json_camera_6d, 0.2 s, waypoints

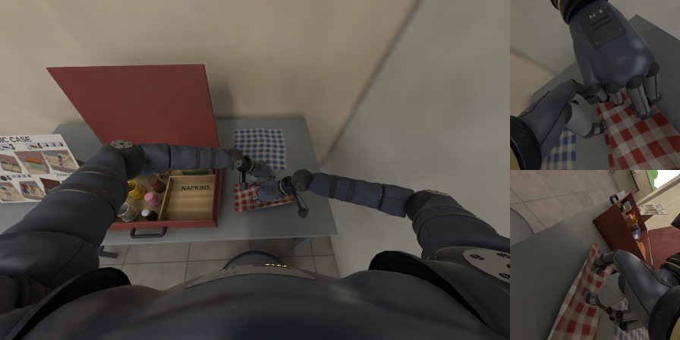R 46 125 725, -5 31 95, -98 16 -10, 45, tips 15 17 124, 23 77 126, 6 77 125, -10 40 66, -21 39 60. L 31 59 767, 0 53 85, -98 16 -10, 46, tips 15 -17 124, 24 -77 126, 6 -77 125, -10 -40 66, -21 -39 60. Base. Head -3 58. Camera 726, 0 -53 -85
{"right": {"position": [0.046, 0.125, 0.725], "rotation": [0.182, 0.936, -0.300, -0.982, 0.158, -0.104], "gripper": 0.045, "thumb": [0.015, 0.017, 0.124], "index": [0.023, 0.077, 0.126], "middle": [0.006, 0.077, 0.125], "ring": [-0.010, 0.040, 0.066], "little": [-0.021, 0.039, 0.060]}, "left": {"position": [0.031, 0.059, 0.767], "rotation": [0.184, 0.834, -0.521, -0.983, 0.156, -0.098], "gripper": 0.046, "thumb": [0.015, -0.017, 0.124], "index": [0.024, -0.077, 0.126], "middle": [0.006, -0.077, 0.125], "ring": [-0.010, -0.040, 0.066], "little": [-0.021, -0.039, 0.060]}, "base": [0.000, 0.000, 0.000], "head": [-0.053, 1.013]}

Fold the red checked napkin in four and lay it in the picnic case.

{"right": {"position": [0.046, 0.134, 0.741], "rotation": [0.183, 0.936, -0.300, -0.982, 0.160, -0.099], "gripper": 0.045, "thumb": [0.015, 0.017, 0.124], "index": [0.023, 0.076, 0.126], "middle": [0.006, 0.077, 0.125], "ring": [-0.010, 0.040, 0.066], "little": [-0.021, 0.039, 0.060]}, "left": {"position": [0.031, 0.069, 0.782], "rotation": [0.193, 0.833, -0.518, -0.981, 0.160, -0.109], "gripper": 0.045, "thumb": [0.015, -0.016, 0.124], "index": [0.024, -0.078, 0.125], "middle": [0.006, -0.077, 0.126], "ring": [-0.010, -0.041, 0.066], "little": [-0.021, -0.040, 0.059]}, "base": [0.000, 0.000, 0.001], "head": [-0.053, 1.011]}
